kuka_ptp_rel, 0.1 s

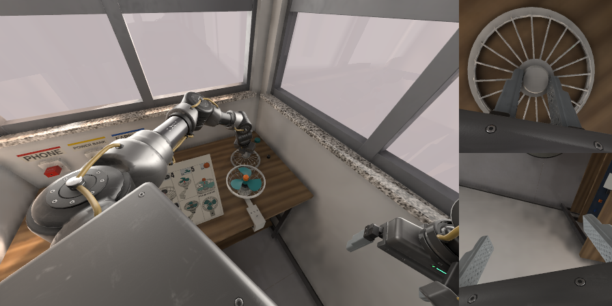R joints 127 23 -107 140 -63 20 -153, 355 -152 336, 0 0 -100, 0 100 0, 110. L joints 83 33 -119 62 -44 -5 -44, 682 394 58, 33 7 -94, 22 -98 0, 30. Torso joints 812. Base. Head 40 45. Camera 113 52 711, 55 45 -70, 64 -77 0

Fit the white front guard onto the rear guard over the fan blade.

R: PTP_REL {A1 0.01, A2 0.00, A3 0.01, A4 0.05, A5 0.01, A6 -0.02, A7 0.05}
L: PTP_REL {A1 0.68, A2 0.35, A3 0.16, A4 0.84, A5 -0.63, A6 -0.16, A7 0.21}
L: GRIP(0.0)
